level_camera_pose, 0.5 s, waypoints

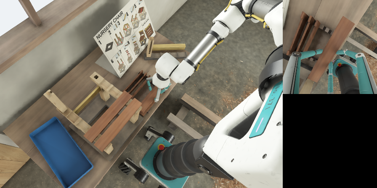R 152 918 404, 0 100 0, 79 0 -61, 50, tips 0 -35 199, 24 17 199, -24 17 198. Base. Camera 966, 7 92 40, 100 -8 0
R538729351500600500579500439050t500500500i500500500m500500500 B500500500

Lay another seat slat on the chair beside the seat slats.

R531696360500600500579500439033t500512498i495492498m504492498
